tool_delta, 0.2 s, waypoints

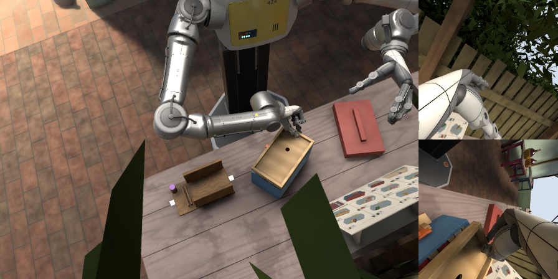R 206 1244 617, 43 73 -53, 57 24 79, 0, tips 17 39 134, 18 58 136, 7 48 68, -11 47 60. L 328 811 478, -74 30 -60, -59 13 79, 104, tips 9 10 133, 25 -112 135, 6 -113 135, -11 -113 131. Base. Camera 1405, -10 90 43, 99 11 0

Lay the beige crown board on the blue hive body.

R506501505500500500500t503533485i507467483m500500501r500500500 L500500500 B500500500
